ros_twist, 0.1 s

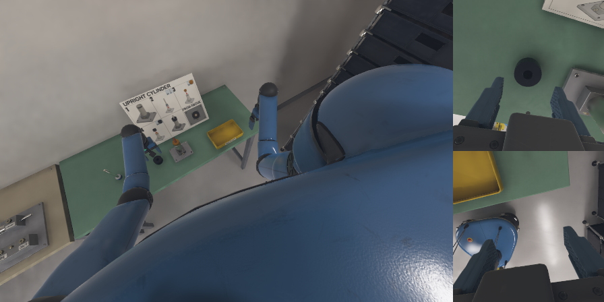R 447 -455 1029, 0 0 -100, 0 -100 0, 94. L 611 132 950, 1 0 -100, 12 -99 0, 68. Base. Camera 83 -31 1750, 38 -22 -90, -51 -86 0

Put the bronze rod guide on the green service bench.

right_twist: {linear: {x: 0.000, y: 0.000, z: 0.000}, angular: {x: 0.00, y: 0.00, z: 0.00}}
right_gripper: {position: 0.094}
left_twist: {linear: {x: 0.000, y: -0.041, z: 0.219}, angular: {x: 0.02, y: 0.01, z: -0.19}}
left_gripper: {position: 0.058}
cmd_vel: {linear: {x: 0.000, y: 0.000}, angular: {z: 0.00}}
